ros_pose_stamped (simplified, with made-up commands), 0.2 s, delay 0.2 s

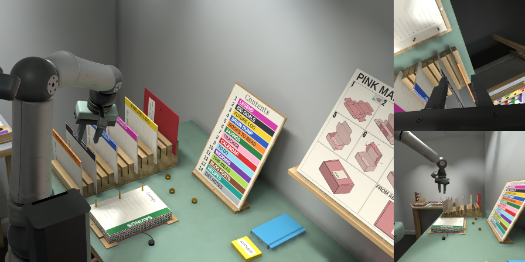R 333 -281 252, 28 16 -95, 25 94 23, 38. Camera -1069 356 1282, 68 -49 -54, -56 -83 6
pose: {position: {x: 0.3334, y: -0.2811, z: 0.2524}, orientation: {x: 0.140, y: 0.977, z: 0.101, w: 0.126}}
gripper: {position: 0.0377}

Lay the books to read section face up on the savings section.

pose: {position: {x: 0.4088, y: -0.2684, z: 0.2425}, orientation: {x: 0.009, y: 1.000, z: 0.007, w: 0.010}}
